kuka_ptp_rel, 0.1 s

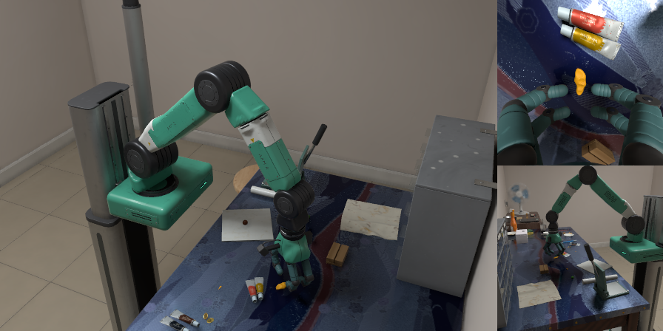R joints 13 41 104 0 35 -152, 532 -111 22, 0 0 -100, -74 67 0, 30, tips 18 -23 130, 18 23 131, -18 23 131, -18 -23 131. Torso joints 687. Camera 821 -975 915, -36 77 -52, 91 42 -1

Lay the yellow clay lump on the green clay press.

PTP_REL {A1 -0.03, A2 0.70, A3 0.15, A4 0.00, A5 -0.84, A6 0.03}
GRIP(30.7)
